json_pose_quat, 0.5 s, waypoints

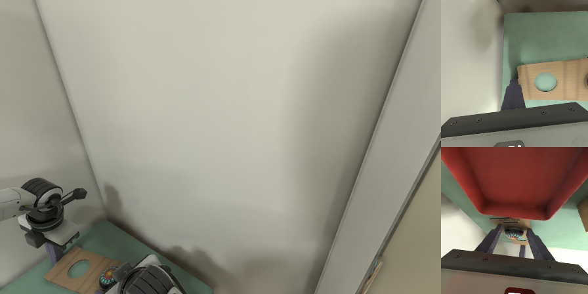R 515 198 20, 53 50 -68, -69 73 0, 69. L 615 381 16, 12 25 -96, -43 -86 -28, 0. Base. Camera 159 -15 574, 87 -15 -46, -16 -99 0
{"right": {"position": [0.515, 0.198, 0.020], "rotation": [0.372, -0.338, 0.852, 0.148], "gripper": 0.069}, "left": {"position": [0.615, 0.381, 0.016], "rotation": [0.135, -0.964, 0.226, -0.033], "gripper": 0.000}, "base": [0.000, 0.000, 0.000]}

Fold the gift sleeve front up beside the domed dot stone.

{"right": {"position": [0.513, 0.195, 0.008], "rotation": [0.361, -0.339, 0.857, 0.144]}, "left": {"position": [0.611, 0.370, 0.027], "rotation": [0.080, -0.970, 0.228, -0.019]}}
